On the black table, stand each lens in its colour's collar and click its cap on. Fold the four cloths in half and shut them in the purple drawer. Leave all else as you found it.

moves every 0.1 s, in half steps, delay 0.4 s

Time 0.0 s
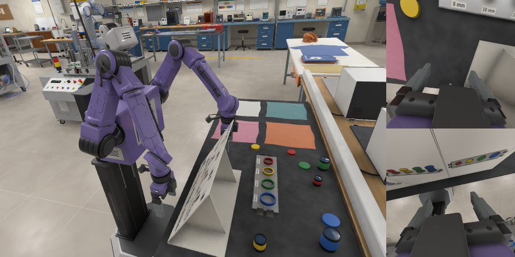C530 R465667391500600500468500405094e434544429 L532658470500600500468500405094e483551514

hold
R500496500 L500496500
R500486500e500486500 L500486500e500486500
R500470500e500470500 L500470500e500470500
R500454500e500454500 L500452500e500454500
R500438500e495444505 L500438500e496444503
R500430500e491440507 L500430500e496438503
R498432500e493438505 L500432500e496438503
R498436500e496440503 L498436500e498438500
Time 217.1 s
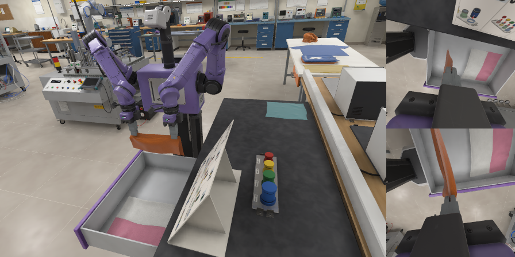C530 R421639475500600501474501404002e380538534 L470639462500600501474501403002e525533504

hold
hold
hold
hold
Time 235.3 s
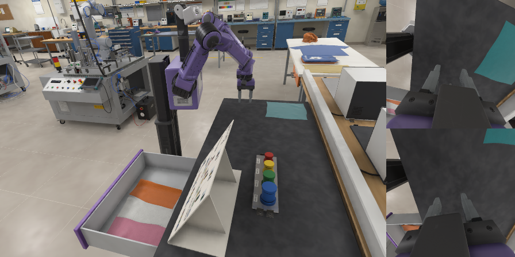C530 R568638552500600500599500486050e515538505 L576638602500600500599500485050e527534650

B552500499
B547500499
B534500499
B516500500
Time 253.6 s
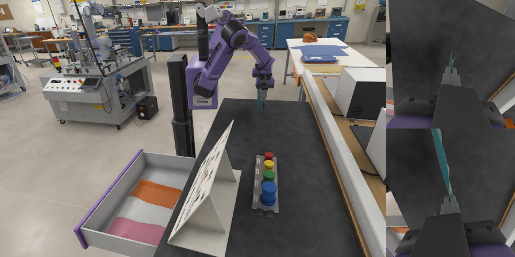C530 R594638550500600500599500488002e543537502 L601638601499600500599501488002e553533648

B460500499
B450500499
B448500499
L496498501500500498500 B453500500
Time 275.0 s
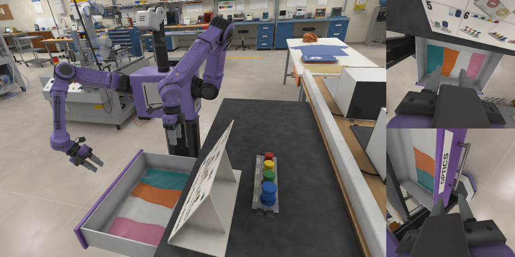C530 R372676463559580505421559487036e339570519 L474628441500600500472500404045e527532492

R491564477502534471500
R489564477502536471500
R491562479500534474500
R492546485499526482500
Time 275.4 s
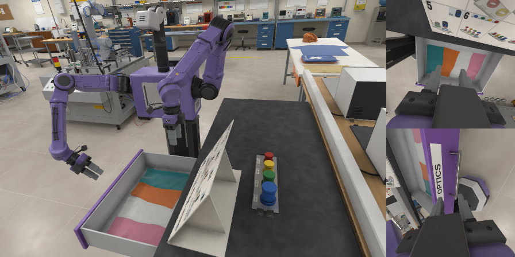C530 R371686459571570493429571501036e334583519 L474628441500600500472500404045e527532492

R495526491
hold
hold
hold
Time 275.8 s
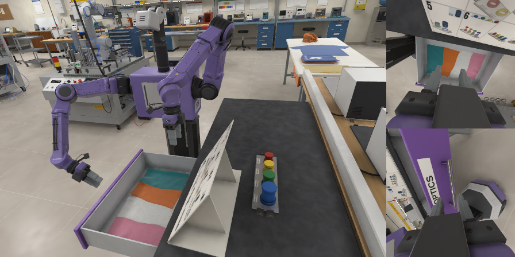C530 R370696456578560481442580514036e332596519 L474628441500600500472500404045e527532492

hold
R520514495
R539528489
R556540484
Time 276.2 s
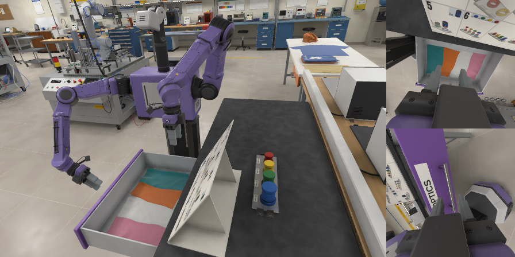C530 R369698455579557477445582516036e331600519 L474628441500600500472500404045e527532492

R562544481
R557540486
R549534489
R541528492
R537524493
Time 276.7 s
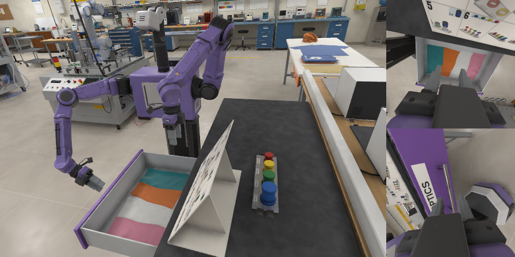C530 R374701454579557477445582516036e332602517 L474628442500600500472500404045e527532492

R527518494
hold
hold
hold
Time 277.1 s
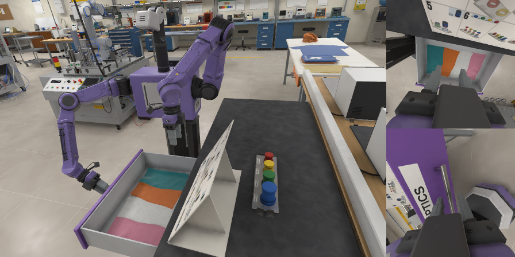C530 R382707452579557477445582516036e335607512 L474628441500600500472500404045e527532492

hold
R500500500500500500464
hold
hold
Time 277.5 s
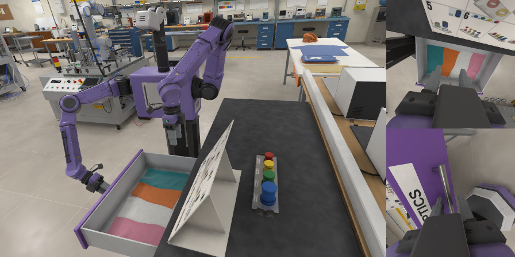C530 R385709451579557477445582516036e336608511 L474628441500600500472500404045e527532492

hold
hold
hold
R506502499
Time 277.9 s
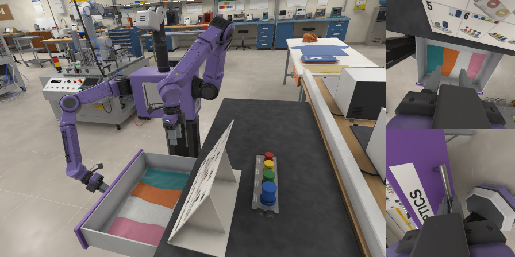C530 R385709451579557477445582516011e336608511 L474628442500600500472500404045e527532492

R512502498
R518502496
R523502495
R529502492
R535502491 L504500499
R547502487
R558502484
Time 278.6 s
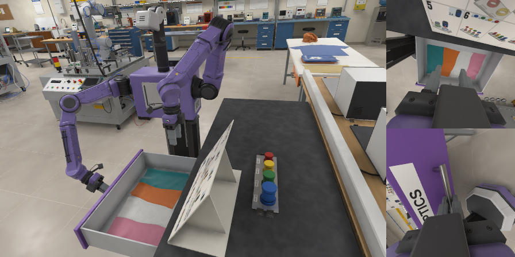C530 R385709451579557477445582516012e336608511 L474628442500600500472500404045e527532492

R570502480
R576502479
R576502479
R576502479
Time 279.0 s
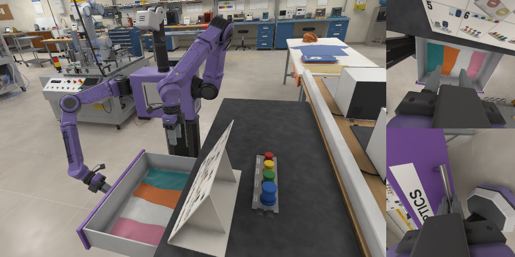C530 R389709450578558477445582516012e337608509 L474628442500600500472500404045e527532492

R576502479 L500500498
R576502479
R578502479
R578502479
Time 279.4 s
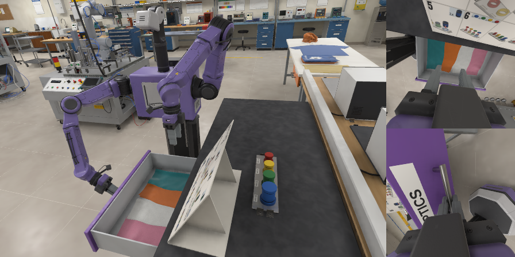C530 R398709447578558476445582516012e340609506 L474628442500600500472500404045e527532492

R578500479
R576500479
R578500479
R574500480
